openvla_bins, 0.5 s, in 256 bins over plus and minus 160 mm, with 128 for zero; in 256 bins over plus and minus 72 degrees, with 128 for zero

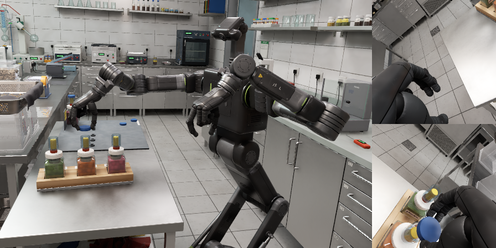R -386 8 1255, -5 97 24, -95 3 -32, 36, tips 15 18 124, 24 68 125, 6 69 125, -10 42 56, -22 42 51. L 53 22 1006, -5 96 26, 95 -4 32, 37, tips 15 -21 125, 24 -73 125, 7 -73 125, -10 -40 66, -21 -39 59. Base. Camera 585, 5 -96 -26

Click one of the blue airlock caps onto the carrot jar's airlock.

128 137 128 128 128 128 56 128 128 128 128 128 128 128 128 128 128 128 128 128 128 128 128 128 128 128 128 128 99 128 128 128 128 128 128 128 128 128 128 128 128 128 128 128 128 128 128
